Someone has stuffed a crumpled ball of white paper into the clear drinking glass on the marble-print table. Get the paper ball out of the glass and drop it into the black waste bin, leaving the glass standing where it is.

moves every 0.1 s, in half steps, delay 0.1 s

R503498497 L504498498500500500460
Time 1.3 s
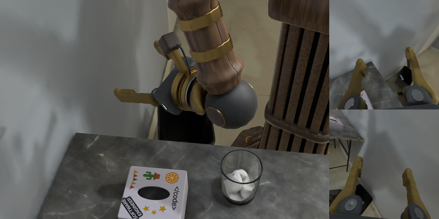C546 R526612516415523452447476581100e616552583 L475610379435527571563467570100e498527362

L505502496497500499460
L510506493493502499460
L518510490487504499460
L524514485478504499461
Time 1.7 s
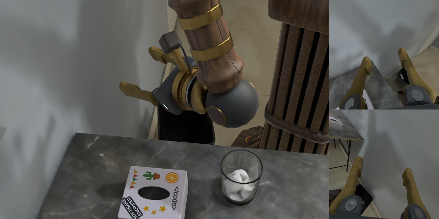C546 R526612516415523452447476581100e616552583 L476611378435529570563469571059e498527362

L533520481471506497500
L540526476463508496500
L545530474460512493500
L547530473457514492500
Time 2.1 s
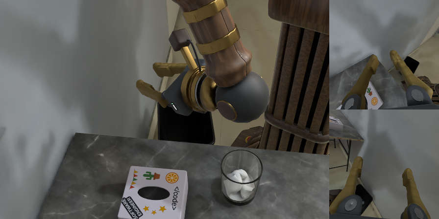C546 R526612516415523452447476581100e616552583 L481614375438542567565480573031e497526364

L549528472456516493500
L551528472456516493500
L553528471457518492500
L552528469458518490500
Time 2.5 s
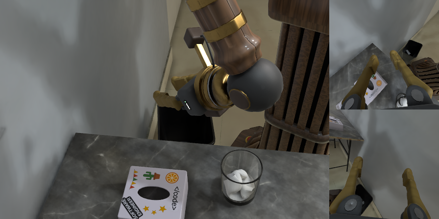C546 R526612516415523452447476581100e616552583 L489619371446560559571496570031e495525368

L552528469458520490500
L552526469458522490500
L552526469460522487500
L552526469461522486500
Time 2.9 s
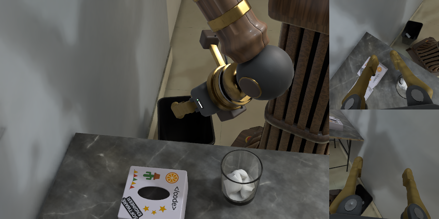C546 R526612516415523452447476581100e616552583 L497624367456576548579507561031e493525372

L552526469461524486500
L552526469463526485500
L550526470463526485500e474504557
L550528470464526483500e474506557
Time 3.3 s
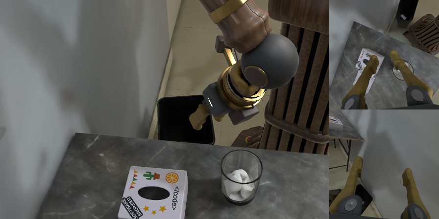C546 R526612516415523452447476581100e616552583 L506628362468588535587513547031e491526375

L550528470466526482500e473508558
L550530470465526480500e477508553
L547532473467526479500e477512553
L545536474469528479500
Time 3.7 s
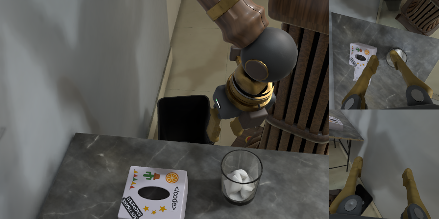C546 R526612516415523452447476581100e616552583 L514634357482596520594511531031e487529380

L540536476472526480500
L533536479474524481500
L524532485480520485500
L517526488486516487500
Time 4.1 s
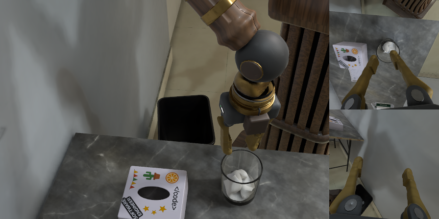C546 R526612516415523452447476581100e616552583 L519640354495600506599504515031e485533383

L512518493490510491500
hold
hold
hold
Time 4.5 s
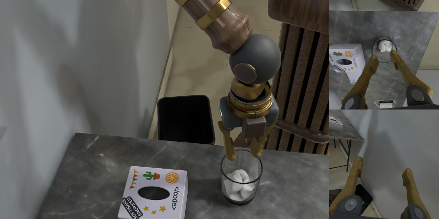C546 R526612516415523452447476581100e616552583 L521643353500600500600500509031e483537385

hold
hold
hold
L503500497
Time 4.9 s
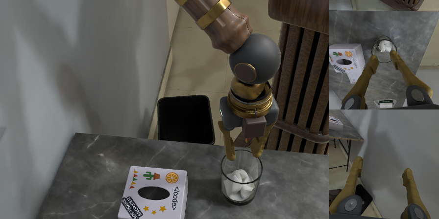C546 R526612516415523452447476581100e616552583 L521643353500600500600500509031e483537385

hold
hold
L503500497
hold
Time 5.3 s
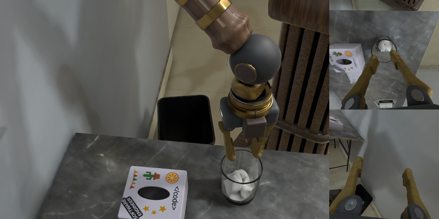C546 R526612516415523452447476581100e616552583 L521643353500600500600500509031e483537385

hold
L503500497500522500493
L504500498500546500500
L504500498502576499500
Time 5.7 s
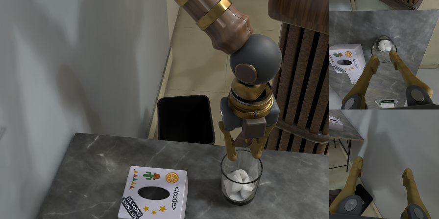C546 R526612516415523452447476581100e616552583 L521643352500600500600500503024e483537385

L502500499502594499500
L502500499502602499500
L502502499500598500500
L501508497500582500500
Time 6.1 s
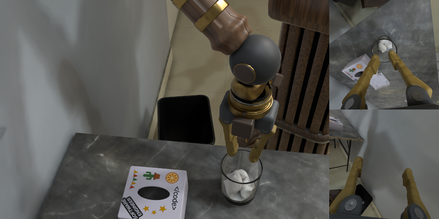C546 R526612516415523452447476581100e616552583 L521642352501600500588499453024e481540388

L501516493500566500500
L499526492502556499500
L498534490502552499500
L498542490500550500500
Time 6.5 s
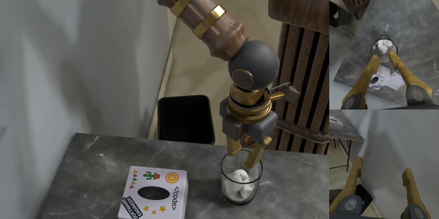C546 R526612516415523452447476581100e616552583 L521645352501600500563499423024e480545389

L498546490501546502500
L499550494500540500500
L500550496500530500500
L502548499500520500500
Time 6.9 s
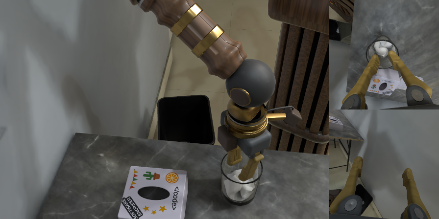C546 R526612516415523452447476581100e616552583 L520653350501600500541500409024e479551387

L504544498
L504540498
L504536498
L502530499
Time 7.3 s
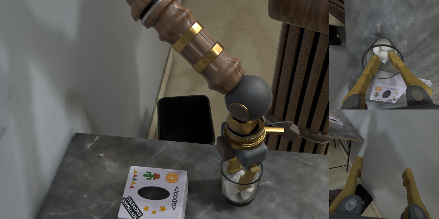C546 R526612516415523452447476581100e616552583 L520661350501600500535500406024e480557385

L502522499
L502514499
hold
hold
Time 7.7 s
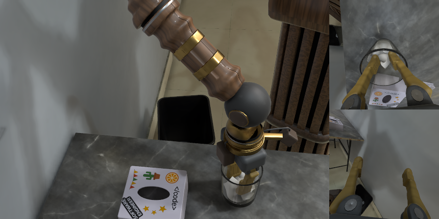C546 R526612516415523452447476581100e616552583 L520664350501600500535499407023e480559383

hold
hold
hold
L502502499500500500490
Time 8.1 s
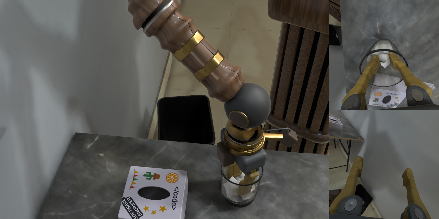C546 R526612516415523452447476581100e616552583 L520664351501600500535500407024e480559383

L502502499500500500490
L502500499500500500491
L502500499500500500493
L504500498500500500493
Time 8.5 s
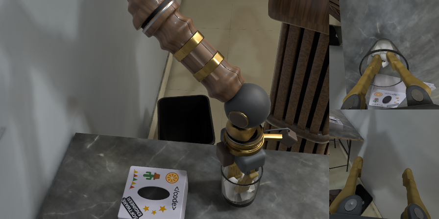C546 R526612516415523452447476581100e616552583 L520664351501600500535499406010e480559383

L503500497500500500495
hold
hold
L502500499
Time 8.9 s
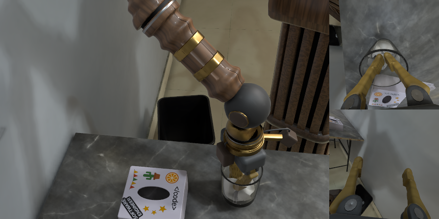C546 R526612516415523452447476581100e616552583 L520664350501600500535499406002e480559383

hold
L503494501
L502484499
L502468499
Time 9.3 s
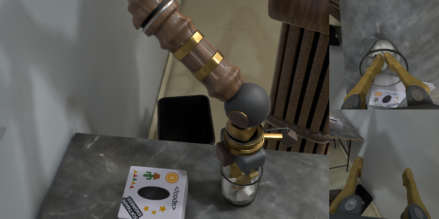C546 R526612516415523452447476581100e616552583 L520664350501600499535499407002e480559383

L502454499
L504438498
L504426498
L504416498
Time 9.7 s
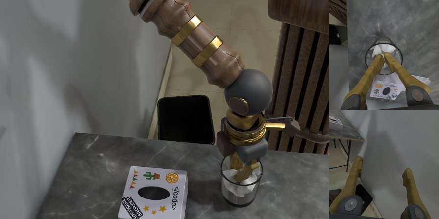C546 R526612516415523452447476581100e616552583 L520655350501600499535499406002e479555386

L502412499
L502414499
L502422499
L504432498
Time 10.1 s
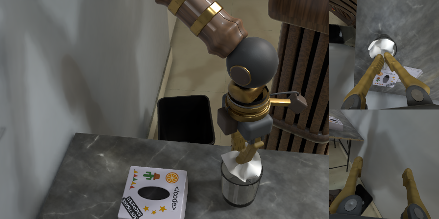C546 R526612516415523452447476581100e616552583 L520641351501600499535499406002e479547392

L504446498
L503462497
L503478497
hold
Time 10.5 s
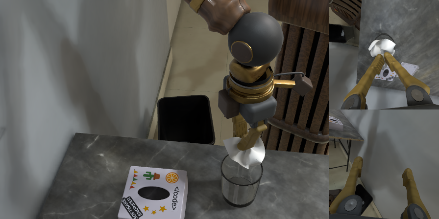C546 R526612516415523452447476581100e616552583 L520632351501600499535499407002e479541396

hold
hold
hold
hold
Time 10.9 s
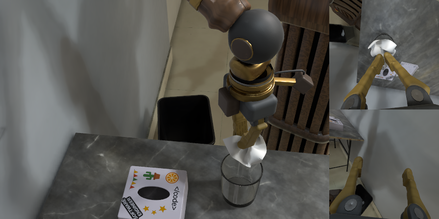C546 R526612516415523452447476581100e616552583 L520631351501600500536499407002e479540396

hold
hold
hold
hold
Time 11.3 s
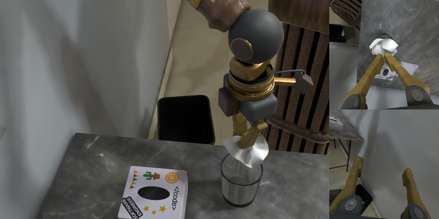C546 R526612516415523452447476581100e616552583 L520631351501600499535499407002e479540396

hold
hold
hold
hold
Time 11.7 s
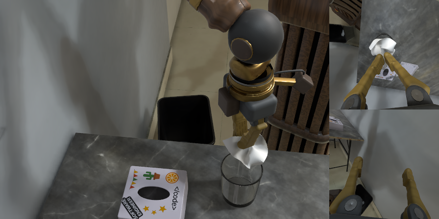C546 R526612516415523452447476581100e616552583 L520631351501600499535499407002e479540396

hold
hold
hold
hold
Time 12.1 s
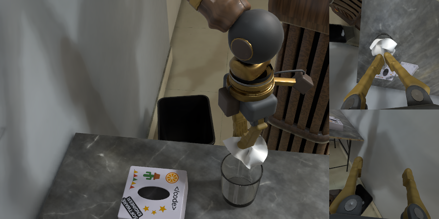C546 R526612516415523452447476581100e616552583 L520631351501600499535499407002e479540396

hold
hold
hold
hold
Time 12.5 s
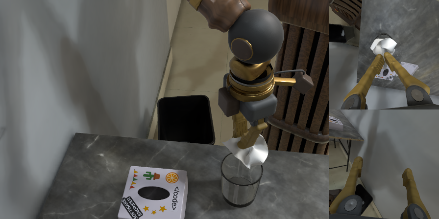C546 R526612516415523452447476581100e616552583 L520631351501600499535499407002e479540396

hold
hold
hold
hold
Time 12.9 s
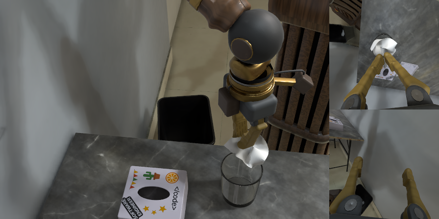C546 R526612516415523452447476581100e616552583 L520631351501600499535499407002e479540396

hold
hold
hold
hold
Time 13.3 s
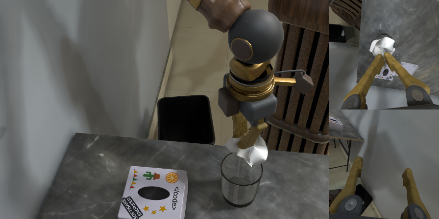C546 R526612516415523452447476581100e616552583 L520631351501600499535499407002e479540396

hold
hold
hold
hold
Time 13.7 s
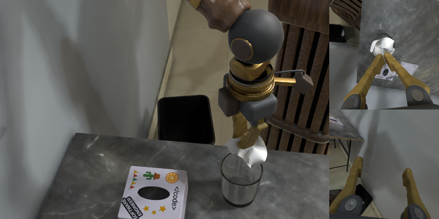C546 R526612516415523452447476581100e616552583 L520631351501600499535499407002e479540396

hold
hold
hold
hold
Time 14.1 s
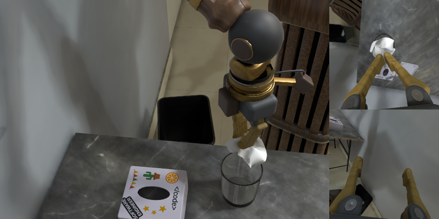C546 R526612516415523452447476581100e616552583 L520631351501600499535499407002e479540396

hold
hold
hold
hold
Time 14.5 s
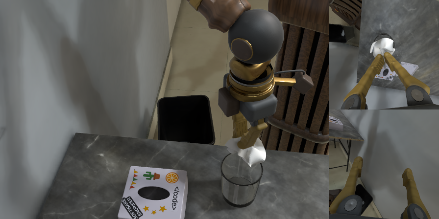C546 R526612516415523452447476581100e616552583 L520631351501600499535499407002e479540396

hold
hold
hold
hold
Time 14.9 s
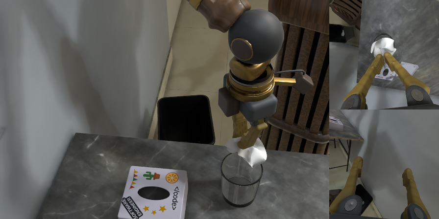C546 R526612516415523452447476581100e616552583 L520631351501600499535499407002e479540396

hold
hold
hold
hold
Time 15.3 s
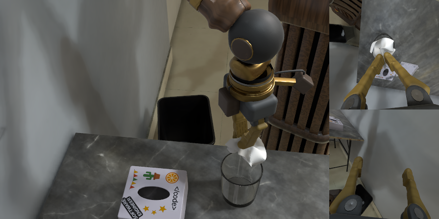C546 R526612516415523452447476581100e616552583 L520631351501600499536499407002e479540396

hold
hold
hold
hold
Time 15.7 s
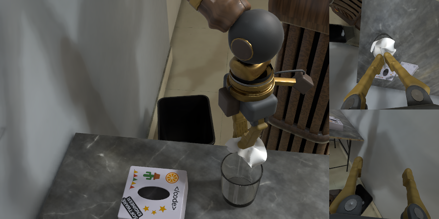C546 R526612516415523452447476581100e616552583 L520631351501600499536499407002e479540396

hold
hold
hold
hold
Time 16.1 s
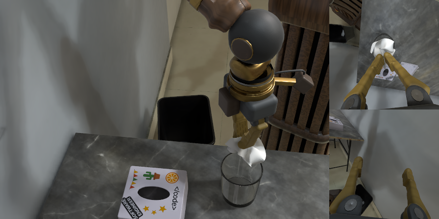C546 R526612516415523452447476581100e616552583 L520631351501600499536499407002e479540396

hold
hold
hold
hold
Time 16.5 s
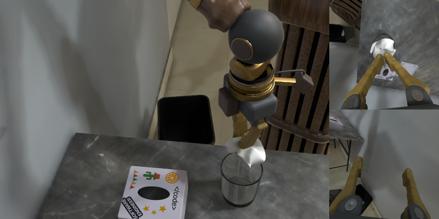C546 R526612516415523452447476581100e616552583 L520631351501600499536499407002e479540396

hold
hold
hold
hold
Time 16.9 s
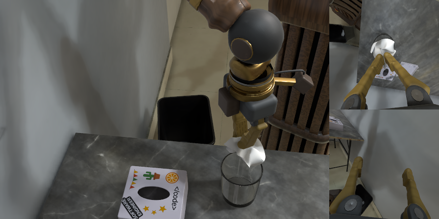C546 R526612516415523452447476581100e616552583 L520631351501600499535499407002e479540396

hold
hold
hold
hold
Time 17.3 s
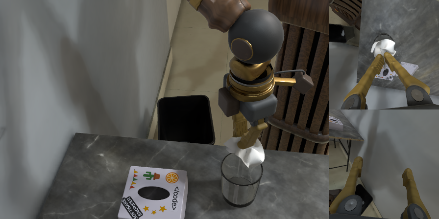C546 R526612516415523452447476581100e616552583 L520631351501600499536499407002e479540396

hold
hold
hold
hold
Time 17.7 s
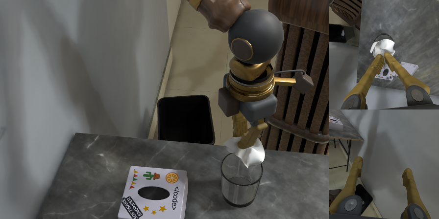C546 R526612516415523452447476581100e616552583 L520631351501600499535499407002e479540396

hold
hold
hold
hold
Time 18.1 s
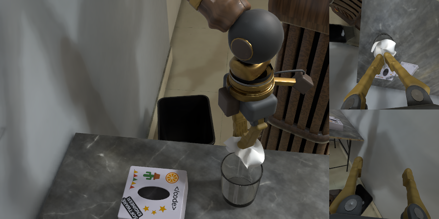C546 R526612516415523452447476581100e616552583 L520631351501600499535499407002e479540396

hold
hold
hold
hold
